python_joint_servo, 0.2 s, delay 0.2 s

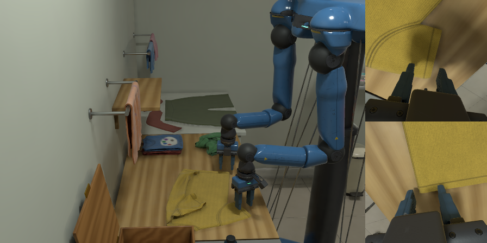R joints -26 -11 109 0 -98 -51, 342 -88 43, 1 0 -100, 98 -21 1, 42. L joints 0 -17 114 0 -98 -68, 331 215 44, 0 0 -100, -93 -37 0, 42. Torso joints 756. Base. Camera 663 1422 901, -7 -92 -38, -100 8 -1
right.servo_j([-0.458, -0.186, 1.905, -0.007, -1.710, -0.898])
right.gripper.move(0.042)
left.servo_j([-0.003, -0.293, 1.997, 0.000, -1.703, -1.193])
left.gripper.move(0.042)
torso.move(0.756)
base.move(0.000, 0.000, 0.000)

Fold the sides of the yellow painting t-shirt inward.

right.servo_j([-0.473, -0.195, 1.856, -0.016, -1.637, -0.884])
right.gripper.move(0.038)
left.servo_j([-0.013, -0.303, 1.949, -0.004, -1.623, -1.184])
